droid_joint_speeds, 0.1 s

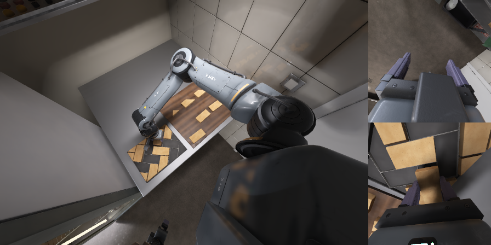R joints 79 30 -118 94 -58 -12 -137, 434 -169 63, 0 0 -100, 94 35 0, 51. L joints -46 1 -4 130 17 -83 -13, 170 250 37, 0 0 -100, 0 -100 0, 94. Torso joints 612. Base. Head -64 67. Camera 185 -52 841, 17 -35 -92, -90 -43 0

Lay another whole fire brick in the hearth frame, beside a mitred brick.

[0.00, -0.01, -0.01, -0.01, 0.01, 0.00, -0.04, 0.55, 0.00, 0.00, 0.01, 0.00, 0.00, 0.00, -0.01, 0.00, 0.000, 0.000, 0.000, 0.00, 0.00, 0.00]
